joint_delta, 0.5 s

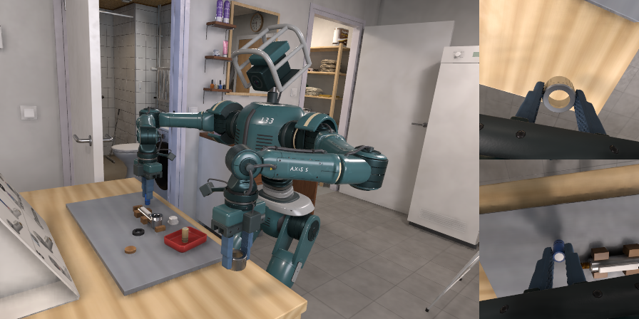R joints 87 51 -92 113 -93 87 -118, 418 -200 58, 0 0 -100, 0 100 0, 17. L joints 89 54 -84 83 89 -95 119, 519 340 106, -1 0 -100, -100 0 1, 43. Torso joints 380. Base. Camera 963 755 467, -70 -67 -24, -70 71 7

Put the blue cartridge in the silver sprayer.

R516501513502520520500483 L500500500500500500500490 B500500500
